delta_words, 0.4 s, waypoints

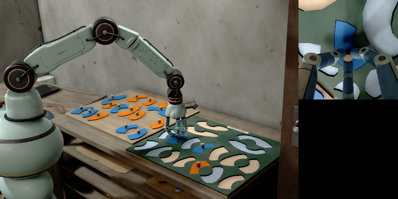R 72 780 1599, -1 100 1, -21 1 -98, 11, tips 0 -13 146, 12 6 145, -12 7 146. Base. Camera 817, -2 36 93, 100 6 0

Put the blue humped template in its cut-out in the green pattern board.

R right 0 open 7t500496500i504502500m496502500 B500500500
